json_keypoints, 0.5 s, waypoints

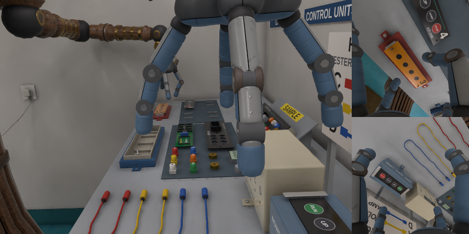R 712 -393 253, 0 0 -100, 0 100 0, 195, tips 0 -110 179, 109 0 179, 0 109 179, -109 0 179. L 493 614 82, 0 0 -100, 97 22 0, 80, tips 0 50 179, 142 0 161, 0 -49 179, -146 0 157. Base. Camera 676 -718 351, -10 96 -28, 99 8 -7
{"right": {"points": [712.1, -392.5, 372.9, 711.9, -500.2, 253.0, 711.8, -284.8, 252.9], "thumb": [0.0, -109.6, 178.9], "index": [109.4, 0.0, 179.0], "middle": [0.0, 109.4, 179.0], "ring": [-109.4, 0.0, 179.0]}, "left": {"points": [492.8, 614.0, 202.4, 541.8, 624.9, 82.5, 444.6, 602.6, 82.2], "thumb": [0.0, 49.8, 178.8], "index": [141.8, 0.0, 161.3], "middle": [0.3, -49.4, 179.2], "ring": [-146.2, 0.0, 157.4]}, "base": [0.0, 0.0, 0.000]}

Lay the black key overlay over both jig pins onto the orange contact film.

{"right": {"points": [712.3, -392.3, 373.1, 712.0, -500.0, 253.1, 712.0, -284.6, 253.1]}, "left": {"points": [524.5, 632.3, 205.9, 550.1, 675.3, 86.0, 498.8, 589.7, 85.8], "thumb": [0.0, 50.2, 179.5], "index": [147.5, 0.0, 156.7], "middle": [0.3, -49.6, 179.2], "ring": [-145.9, 0.0, 157.0]}, "base": [-0.2, 0.1, 0.000]}
